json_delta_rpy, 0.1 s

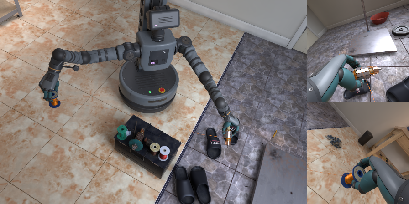R 325 -644 514, 5 -12 -99, 81 -57 11, 27, tips 16 24 123, 24 70 125, 7 63 125, -10 43 55, -22 42 50. L 656 275 350, 24 -11 -96, -30 -95 4, 34, tips 14 -20 125, 24 -70 126, 6 -68 126, -10 -43 56, -22 -42 51. Camera 1254 -508 1595, -57 26 -78, 29 95 11

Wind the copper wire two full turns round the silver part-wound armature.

{"right": {"position": {"x": 1.5, "y": 0.8, "z": 0.8}, "rotation": {"roll": 0.0, "pitch": -0.5, "yaw": 0.5}, "grip": 0.13}, "left": {"position": {"x": -1.8, "y": 0.8, "z": -1.1}, "rotation": {"roll": 3.3, "pitch": 1.1, "yaw": -1.5}, "grip": 0.20}}
